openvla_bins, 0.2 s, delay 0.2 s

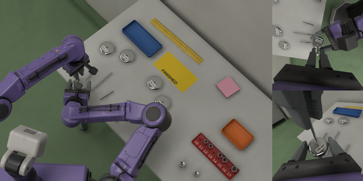R -234 -26 1872, 4 -58 81, 100 7 1, 70. L -230 -66 1784, -4 41 91, -73 61 -31, 16. Camera 2643, 4 -41 -91

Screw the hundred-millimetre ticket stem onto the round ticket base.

128 128 128 128 128 128 162 128 128 128 125 162 204 0
